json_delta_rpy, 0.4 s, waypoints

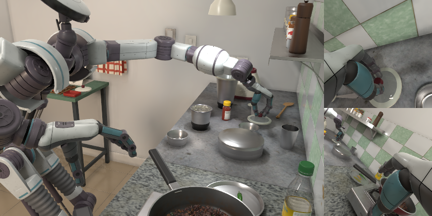R 402 -504 1136, 43 18 -88, 81 34 47, 119, tips 21 -14 152, 30 130 154, 6 130 155. L 972 316 968, 0 1 -100, -97 -25 0, 15, tips 22 -41 152, 31 -76 154, 6 -75 154. Base. Camera 596 -1102 1523, -8 93 -36, 100 10 1

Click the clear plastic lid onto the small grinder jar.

{"right": {"position": {"x": 0.1, "y": 0.2, "z": 0.2}, "thumb": {"thumb_x": -0.1, "thumb_y": 0.1, "thumb_z": 0.0}, "index": {"index_x": 0.0, "index_y": -0.1, "index_z": 0.0}, "middle": {"middle_x": -0.1, "middle_y": -0.1, "middle_z": 0.0}}, "left": {"position": {"x": -4.5, "y": 0.1, "z": 14.7}, "grip": 0.00, "thumb": {"thumb_x": 3.0, "thumb_y": -23.0, "thumb_z": -8.0}, "index": {"index_x": -1.0, "index_y": 16.6, "index_z": -6.0}, "middle": {"middle_x": 0.5, "middle_y": 7.4, "middle_z": -3.1}}, "base": {"forward": 0.0, "left": 0.2, "turn_left": 0.0}}
